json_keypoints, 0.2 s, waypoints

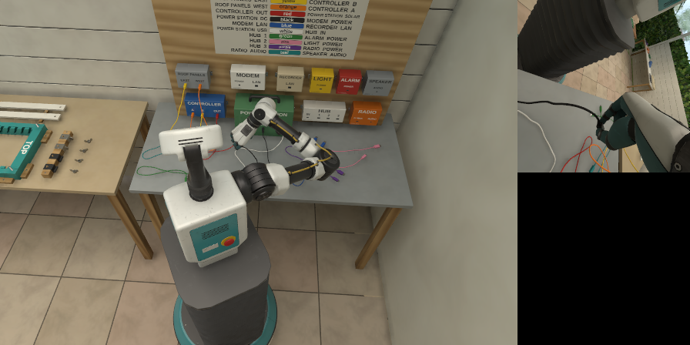R 377 -267 1027, 43 15 -89, -49 87 -9, 0, tips 14 37 124, 16 59 125, 7 45 63, -10 43 57, -22 42 51. Base. Camera -567 90 2168, 54 -26 -80, -42 -91 1
{"arm": {"points": [325.9, -284.6, 1134.3, 381.8, -275.5, 1028.0, 372.0, -258.1, 1026.2], "thumb": [14.4, 36.8, 123.5], "index": [16.2, 58.7, 124.8], "middle": [6.9, 44.8, 62.8], "ring": [-10.0, 42.6, 56.6], "little": [-21.7, 41.5, 51.4]}, "base": [0.0, 0.0, 0.000]}

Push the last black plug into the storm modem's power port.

{"arm": {"points": [325.9, -288.5, 1192.5, 379.7, -297.8, 1085.2, 372.1, -279.1, 1081.7], "thumb": [16.4, 51.3, 118.6], "index": [18.1, 44.2, 119.9], "middle": [6.8, 44.4, 63.1], "ring": [-10.1, 42.9, 56.4], "little": [-21.0, 40.8, 51.3]}}
